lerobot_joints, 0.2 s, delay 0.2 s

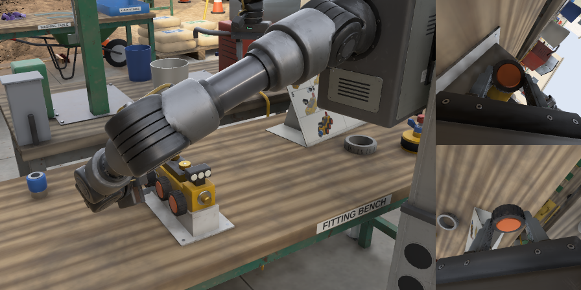R joints 117 0 -111 93 -68 26 63, 499 -10 1098, 0 0 -100, 87 50 0, 55. L joints 20 75 -58 87 -9 46 -23, 449 424 897, 43 -83 -35, 49 -11 86, 54. Torso joints 797. Base. Camera -399 967 1448, 66 -62 -42, -69 -73 -1
{"right_j1.pos": 116.7, "right_j2.pos": -0.2, "right_j3.pos": -110.8, "right_j4.pos": 93.2, "right_j5.pos": -67.8, "right_j6.pos": 25.7, "right_j7.pos": 63.4, "right_grip.pos": 50, "left_j1.pos": 20.1, "left_j2.pos": 75.4, "left_j3.pos": -58.5, "left_j4.pos": 87.2, "left_j5.pos": -9.3, "left_j6.pos": 46.2, "left_j7.pos": -22.6, "left_grip.pos": 49, "t1.pos": 796.8, "forward.pos": 0.0, "left.pos": 0.0, "turn_left.pos": 0.0}

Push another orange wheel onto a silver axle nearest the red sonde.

{"right_j1.pos": 116.7, "right_j2.pos": -0.1, "right_j3.pos": -110.8, "right_j4.pos": 93.3, "right_j5.pos": -67.8, "right_j6.pos": 25.7, "right_j7.pos": 63.4, "right_grip.pos": 41, "left_j1.pos": 19.4, "left_j2.pos": 75.5, "left_j3.pos": -58.2, "left_j4.pos": 89.3, "left_j5.pos": -8.5, "left_j6.pos": 44.3, "left_j7.pos": -22.2, "left_grip.pos": 40, "t1.pos": 796.9, "forward.pos": 0.0, "left.pos": 0.0, "turn_left.pos": 0.0}
